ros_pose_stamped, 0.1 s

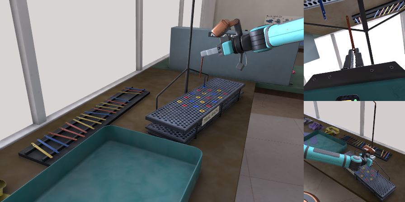R 744 -253 233, 90 24 -36, -25 97 1, 7. Base. Camera 189 600 438, 65 -65 -39, -70 -72 2
pose: {position: {x: 0.7441, y: -0.2530, z: 0.2326}, orientation: {x: -0.099, y: 0.818, z: 0.076, w: 0.561}}
gripper: {position: 0.0074}
base: {forward: 0.0000, left: 0.0000, turn_left: 0.000}

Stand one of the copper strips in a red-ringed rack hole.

pose: {position: {x: 0.7300, y: -0.2178, z: 0.2560}, orientation: {x: -0.096, y: 0.821, z: 0.074, w: 0.558}}
gripper: {position: 0.0066}
base: {forward: -0.0001, left: 0.0000, turn_left: 0.000}
